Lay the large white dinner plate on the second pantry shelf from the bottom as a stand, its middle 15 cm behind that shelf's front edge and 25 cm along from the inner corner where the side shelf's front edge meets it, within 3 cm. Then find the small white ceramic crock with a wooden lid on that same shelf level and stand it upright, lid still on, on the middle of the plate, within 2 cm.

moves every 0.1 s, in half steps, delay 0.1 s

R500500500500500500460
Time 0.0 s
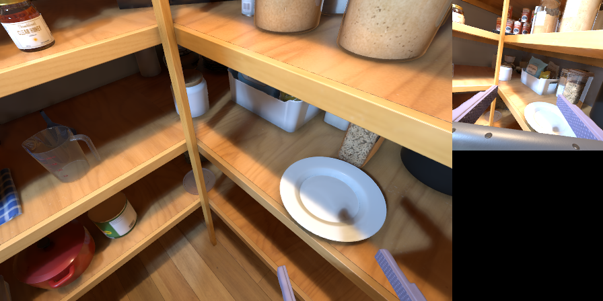C544 R533582281488507599599495512128e517573212

R502506502499500496460
R503514507498502489460
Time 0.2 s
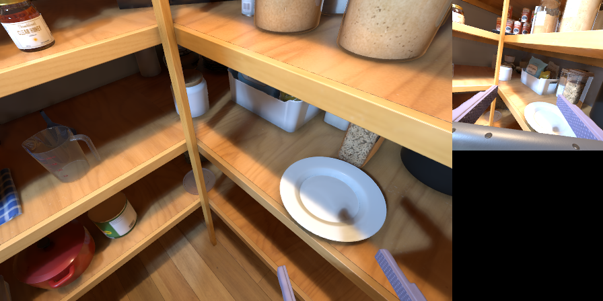C544 R533582281488507599599494512128e517573212

R506524511496504481500
R509534516494506470500
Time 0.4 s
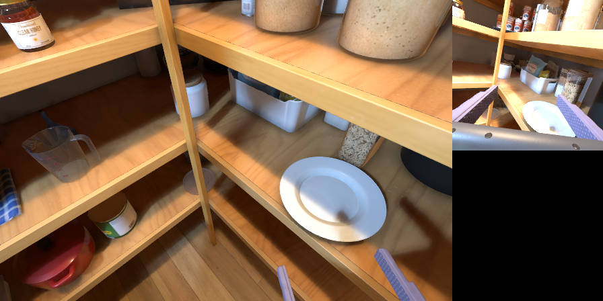C544 R533584282489508599599489511118e516574213

R510542519493506466460
R512544521494508464460
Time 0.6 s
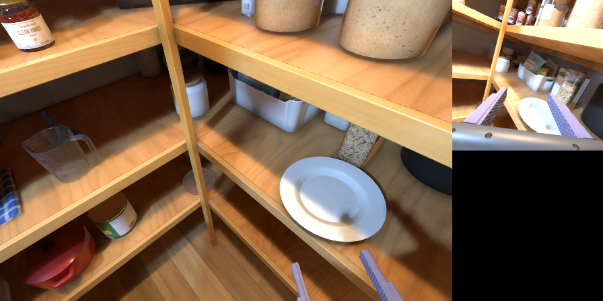C544 R534588284493511599597478510078e515575214

R512544519494508464460
R512544519492508463466
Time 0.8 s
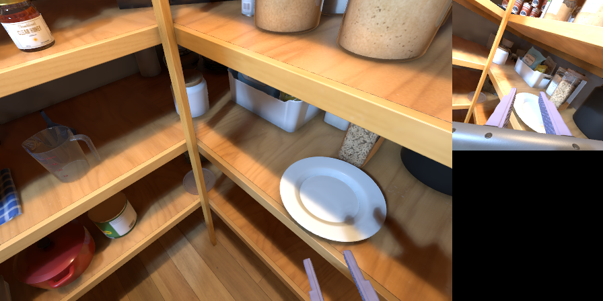C544 R536593286497514599593465507038e514578216

R512544519492506463500
R512544521492506463500
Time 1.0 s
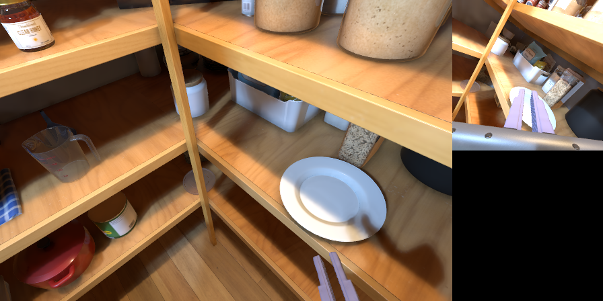C544 R537598288502517599588453506014e512580218

R512542519494508464500
R512542519494508462500
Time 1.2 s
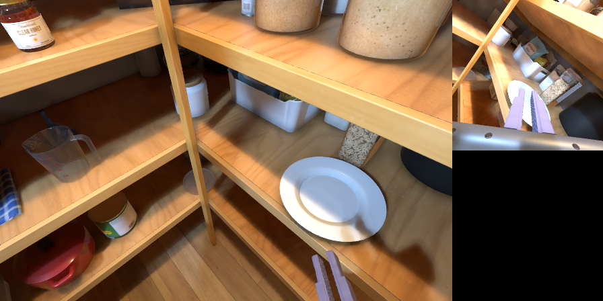C544 R538602290507518598581441506014e510583220

R512542519492506463500
R512542519492506463500
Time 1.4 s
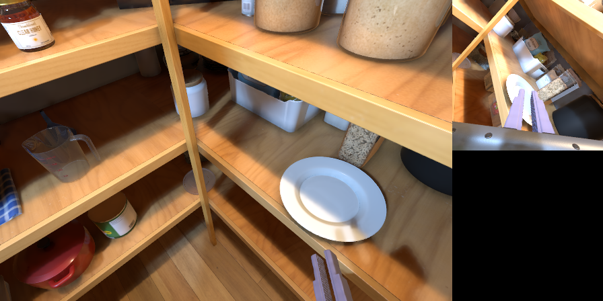C544 R539607292512519597572431505014e508586222

R513542517492508463500
R512540519492508463500
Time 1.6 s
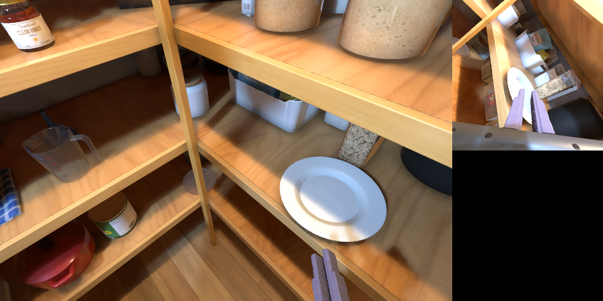C544 R541611294517520597562422505014e506589224

R512540519492506463500
R515540518492506463500
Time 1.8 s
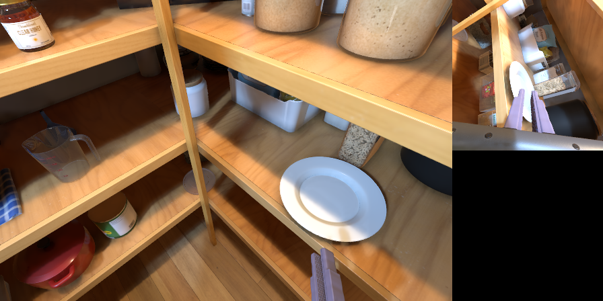C544 R542616297522520596551414506014e504593226

R515542518490506463500
R512540519490508463500
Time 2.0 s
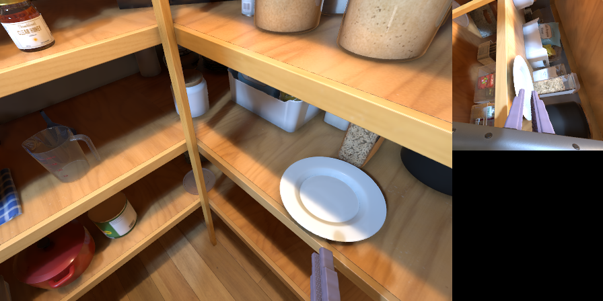C544 R544620298527519595539408507014e502596228

R512540519491508465500
R512538519491506465500
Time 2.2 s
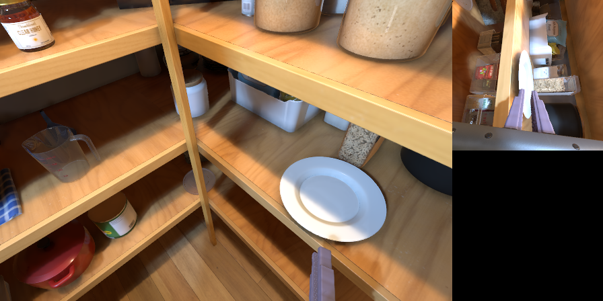C544 R545624300532518593526404510014e501600231

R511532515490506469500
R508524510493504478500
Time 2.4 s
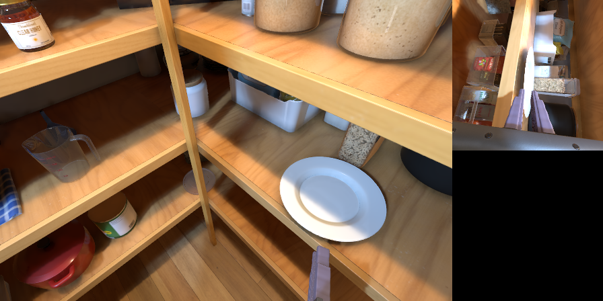C544 R546628302536517592514402512014e499605233

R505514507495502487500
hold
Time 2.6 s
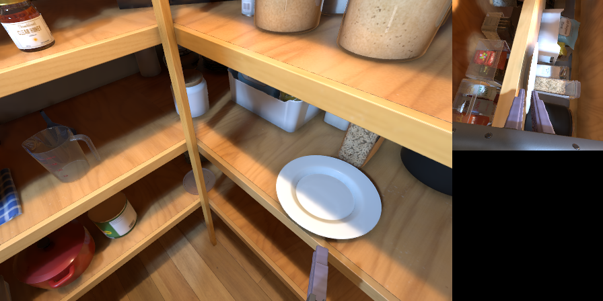C544 R547630303538516591507401514014e498608235

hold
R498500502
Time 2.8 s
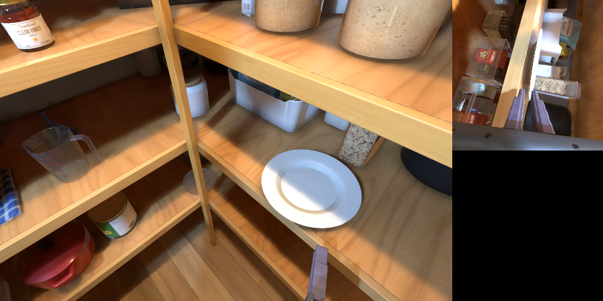C544 R547631304539516591506401515014e498608235

R494502517500496500500
R488504538502492500500
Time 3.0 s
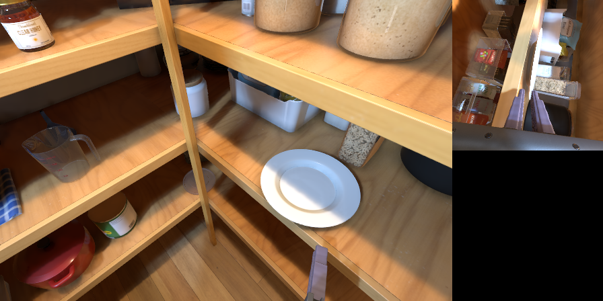C544 R547631304538516591506401515014e498608235

R482506562500490500500
R481508576500488500500
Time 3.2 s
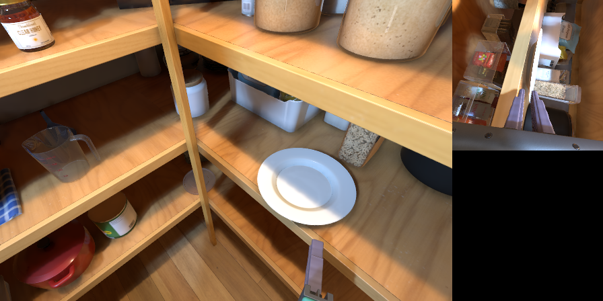C544 R545631309535516592506401514014e499609238

R493506568
R507506551500496500500
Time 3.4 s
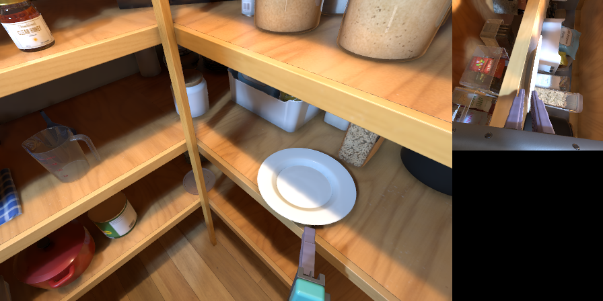C544 R543632317531516594505401515014e500610244

R512502539
R512502537
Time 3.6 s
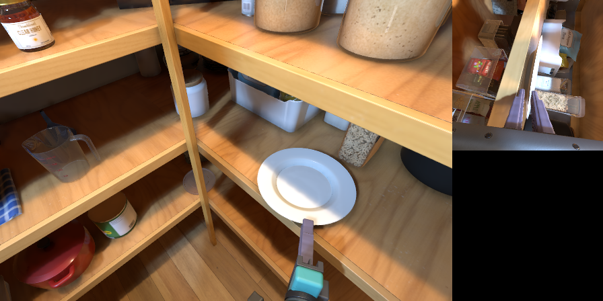C544 R545633322531516594505401515014e501610248

R513502536
R512502531
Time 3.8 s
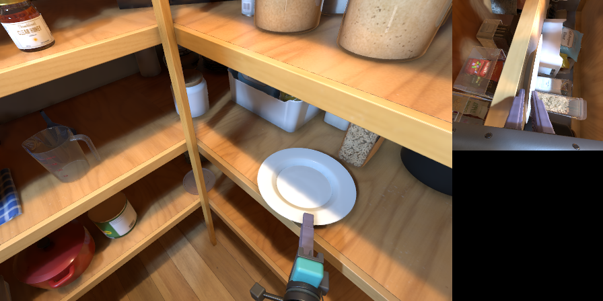C544 R546633326531516594505401515014e503611252

R506500518
hold
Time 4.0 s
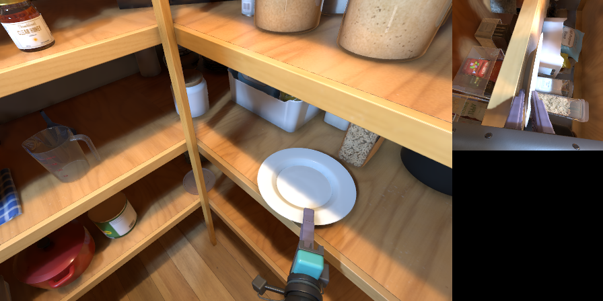C544 R547633329531516594505401515014e504611255

R500500500
R500500500500500500486
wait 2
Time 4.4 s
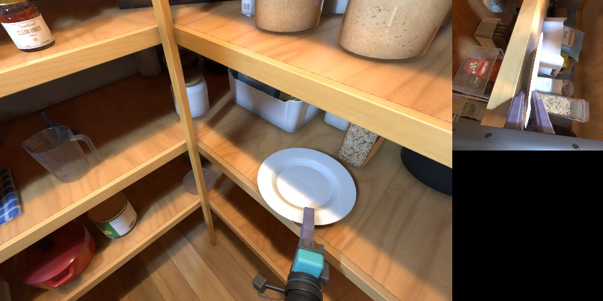C544 R547633329531516594505401515014e505611255

hold
hold
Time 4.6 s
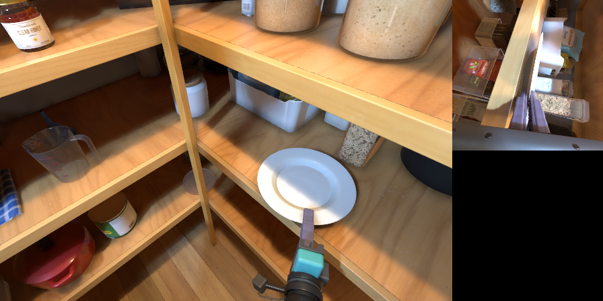C544 R547633329531516594505401515004e505611255

hold
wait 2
R500490500
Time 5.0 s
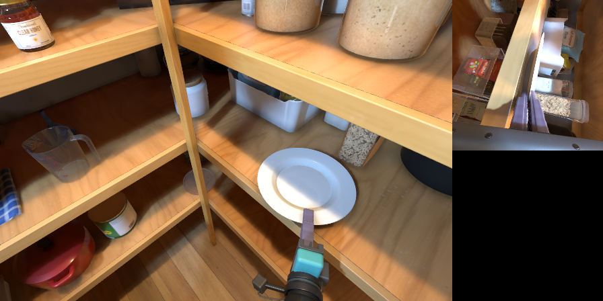C544 R547633329531516594504401516004e505611255

R500480500504500501500
R500472500506502499500
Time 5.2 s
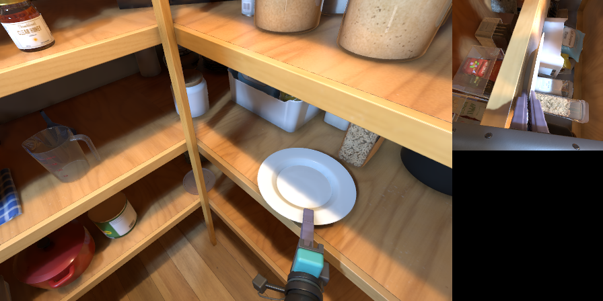C544 R547633329530516594504401516004e505611255

R498470500
R498478502
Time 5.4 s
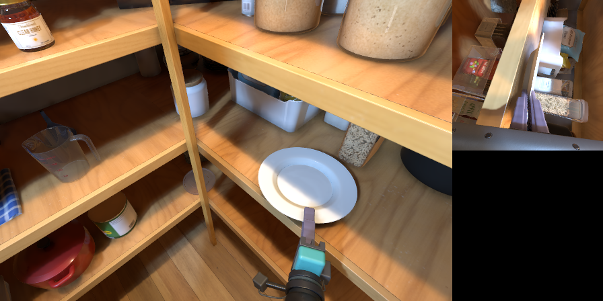C544 R547631329531517594505401516004e504608255

R500486500506498499500
R500492500509498498500
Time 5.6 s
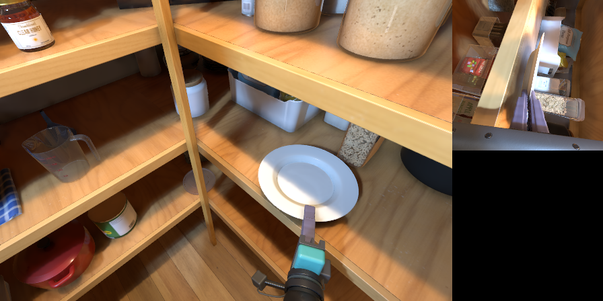C544 R547629329531516594505401515004e504607255

R500494500509500498500
R500496500
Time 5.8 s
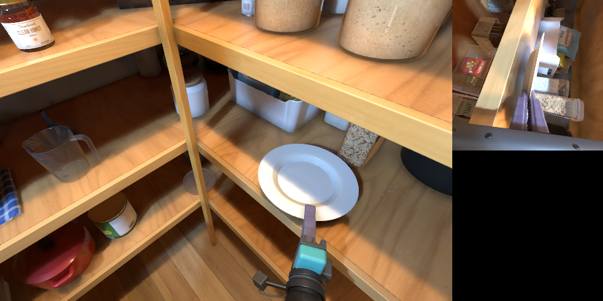C544 R547628329530515594504401514004e504607255

R498496500506500499500
hold
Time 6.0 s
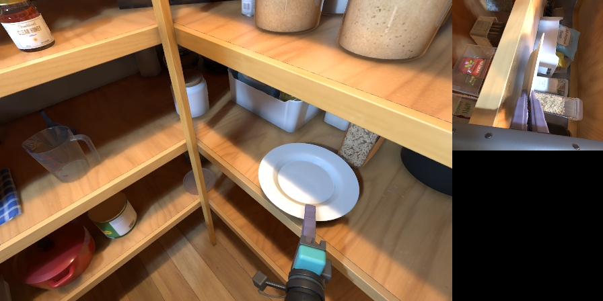C544 R547628329531514594504401514004e504608255

R500496500
R500496500506500499500
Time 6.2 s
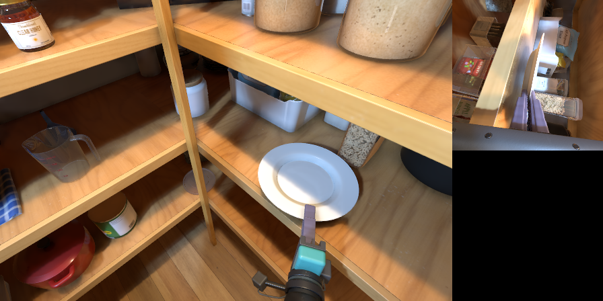C544 R547628329531514594504401513004e504608255

hold
R489496506
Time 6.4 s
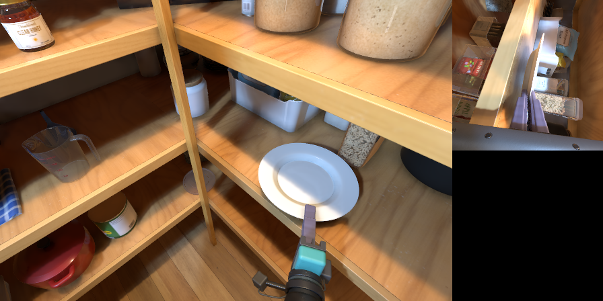C544 R547628329531514594504401513004e504608255

R470496514506498499500
R450496530506494499500
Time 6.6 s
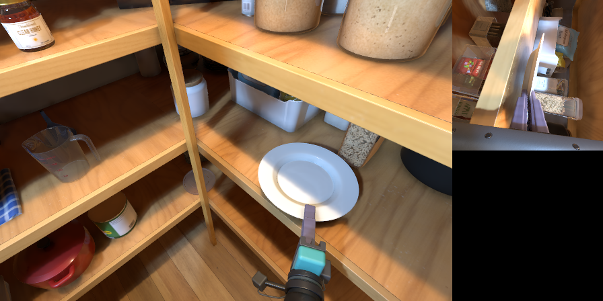C544 R546628330531513594504401513004e503608255

R434496551504492499500
R429498572504492499500
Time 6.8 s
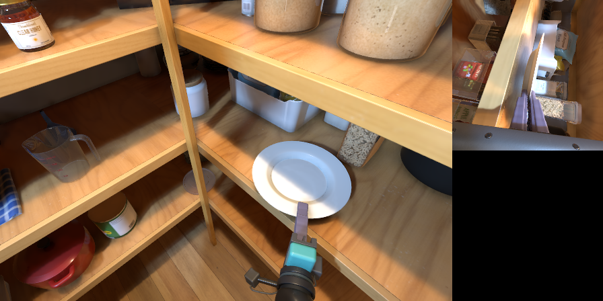C544 R541628332529513595504401512004e500609257

R432498587504492499500
R445498592504492499500
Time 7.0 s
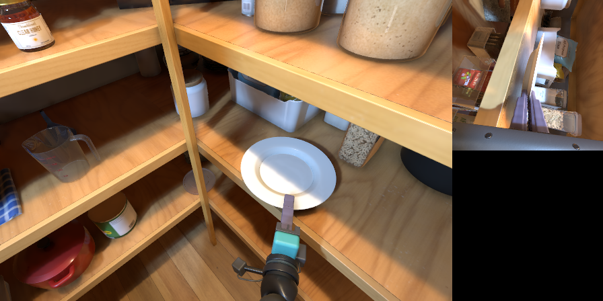C544 R534629340527513595504401513004e494608263

R457496595506494499500
R469502583506494499500
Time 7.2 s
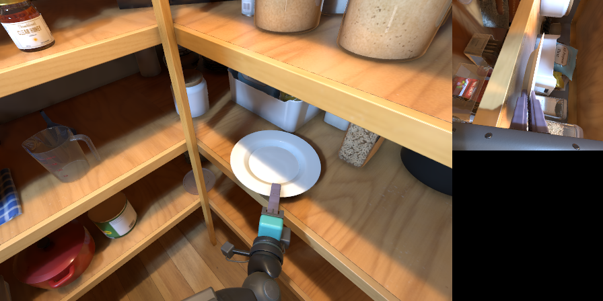C544 R527629349525514596503401514004e491608271

R483510560
R495518534
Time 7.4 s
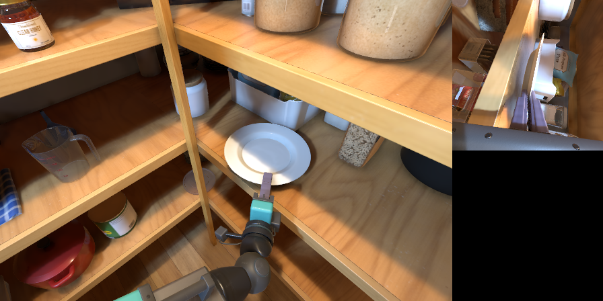C544 R524630359524513596503401513004e489609278

R501520515
R503514505
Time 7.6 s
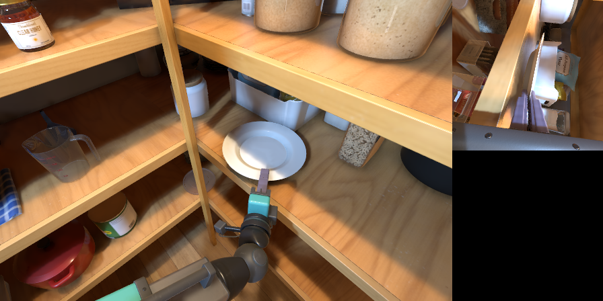C544 R523632363523514596503401513004e489611282

R502504500
hold
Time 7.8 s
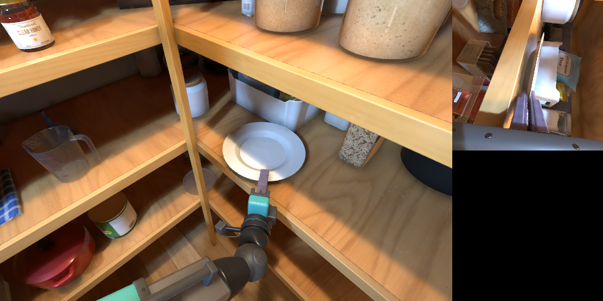C544 R523633364523512597502401512004e489614283

hold
R509496496
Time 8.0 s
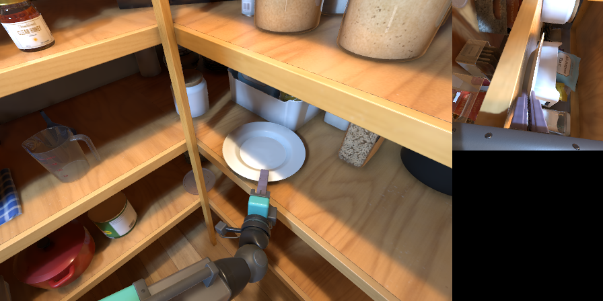C544 R523634364523512597502401512004e489614283

R519490490500500500500
R526494485
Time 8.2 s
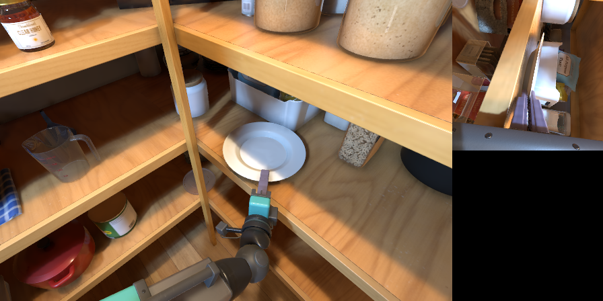C544 R524633363522513597502401513004e490614282

R523500487
R514502493
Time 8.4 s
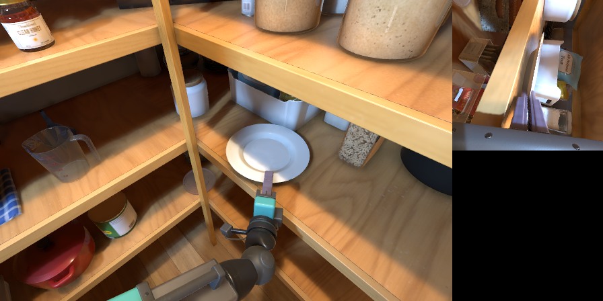C544 R527633362522514597502401514004e492612281

R507502497504502499500
hold
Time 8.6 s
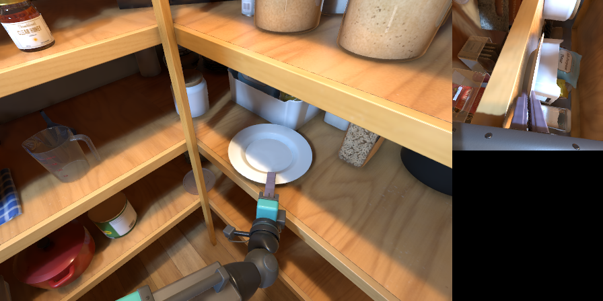C544 R528634361522513597501401513004e494614281

hold
R502500500496500501510
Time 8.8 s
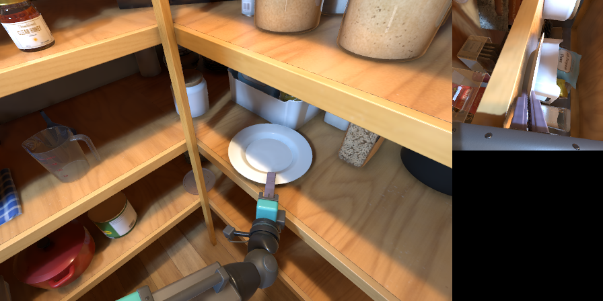C544 R528634361522512597501401512004e494614281

R502498500
hold
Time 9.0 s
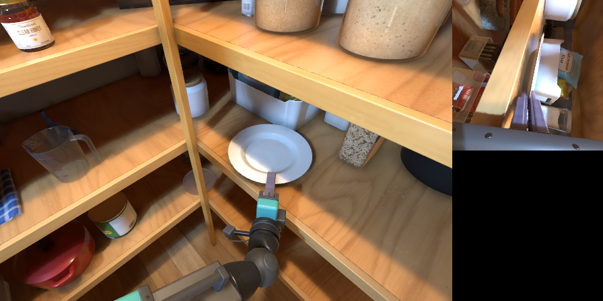C544 R528633361522515596501401515004e494613281

hold
hold
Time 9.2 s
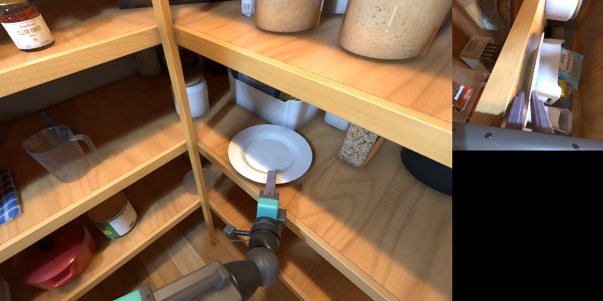C544 R528633361522514596501401515014e494612281

hold
hold
hold
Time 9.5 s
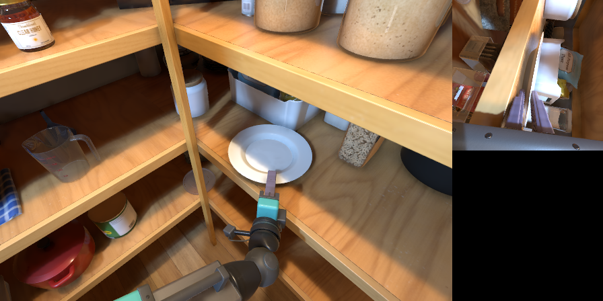C544 R528633361522514596501401514014e494613281

R494498480
R489496459
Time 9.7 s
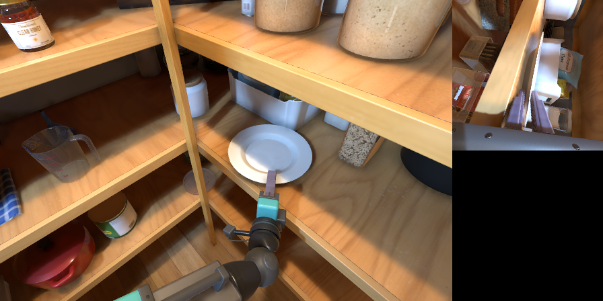C544 R528633361522514596501401514014e494613281

R485492439
R477490436
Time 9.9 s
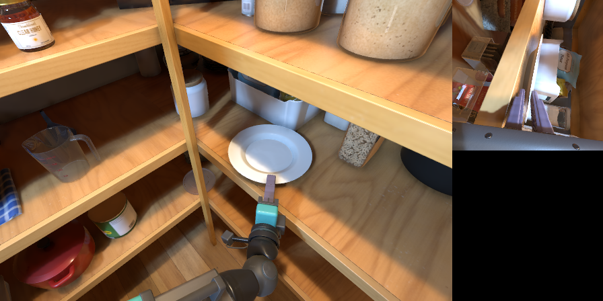C544 R526633355522514596501401514014e492612277

R448486456502498500500
R417480486504496501516
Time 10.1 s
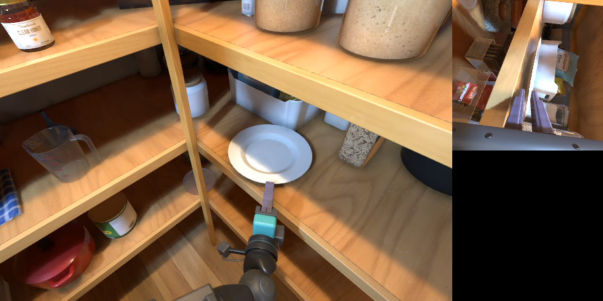C544 R524632348522514596501401514014e490611271

R402478519504496499500
R401480542504494499500
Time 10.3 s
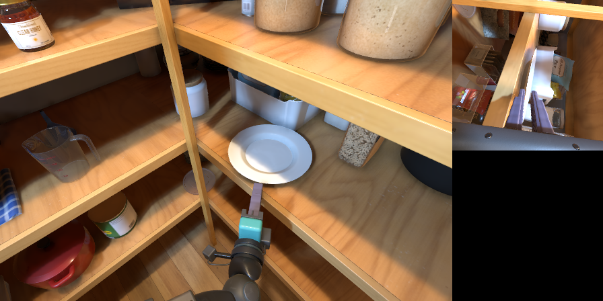C544 R514629348521512597501401512014e483609268

R406484557504494499500
R410484566504494499500
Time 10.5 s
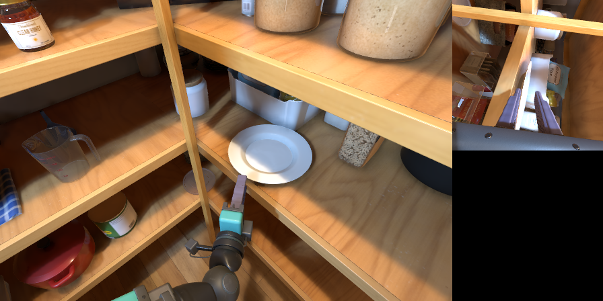C544 R503627353519511598501401511030e474608270

R413484571504494501500
R414484573504494501500
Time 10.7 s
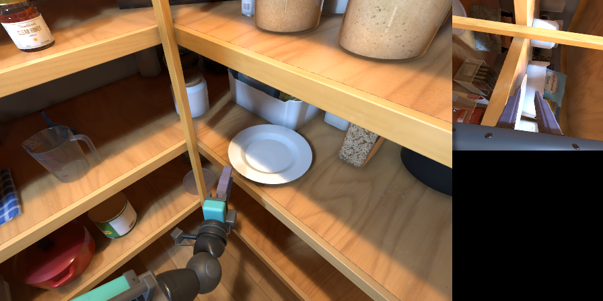C544 R494626360518509598500400509030e467607275

R416484574504492499500
R416484574
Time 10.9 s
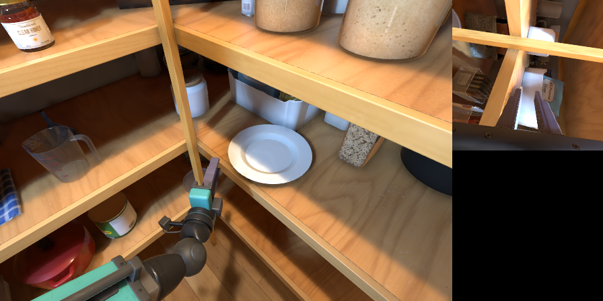C544 R484624368515508598500400508030e461606281

R415482571502494500500
R413480569502494500500
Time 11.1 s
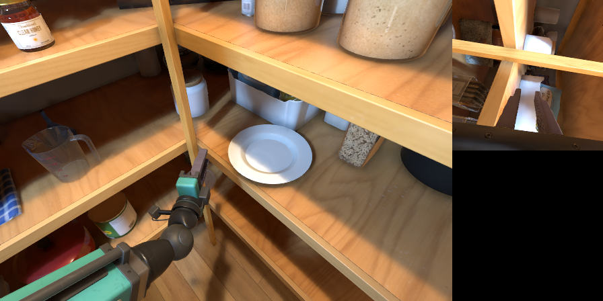C544 R475622376514507599500400507030e454606287

R415478569502494500500
R417476572502496500500
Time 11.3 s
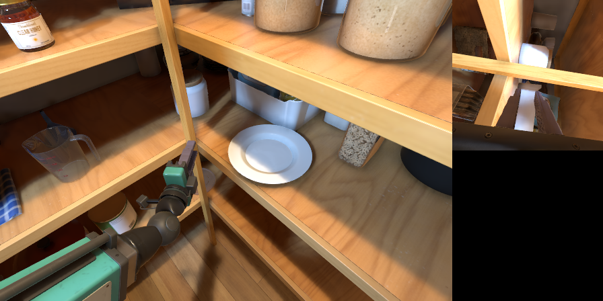C544 R466620383512506599500400506030e448604293

R420478575502496500500
R423478579502496498500
